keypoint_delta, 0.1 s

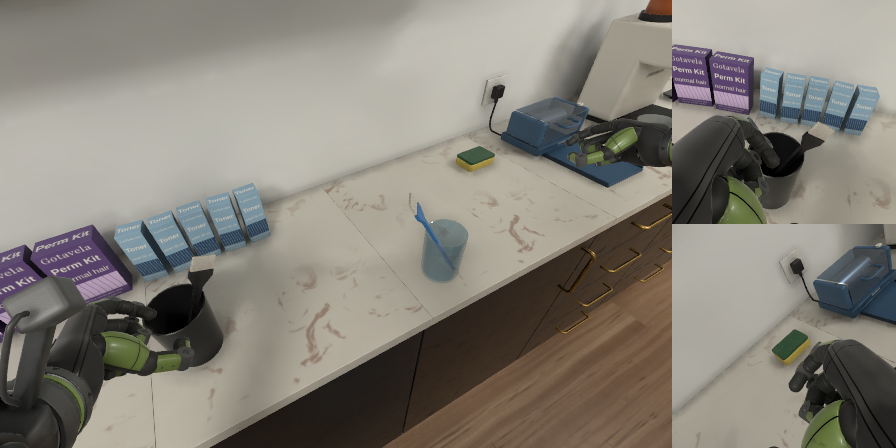R 399 329 531, -80 50 34, 45 10 89, 33, tips 15 14 109, 15 80 111, 6 44 74, -10 40 66, -21 39 59. L -215 325 198, 39 74 55, 81 1 -59, 33, tips 15 -13 110, 16 -80 111, 6 -44 74, -10 -40 66, -22 -39 59. Camera 559, -5 67 74, 100 7 0

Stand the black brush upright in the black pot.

R500500500497499496501500504t500499501i500500499m500500500r500500500l500500500 L508492494502499500502500500t500500500i499500500m500500500r500501499l500500500
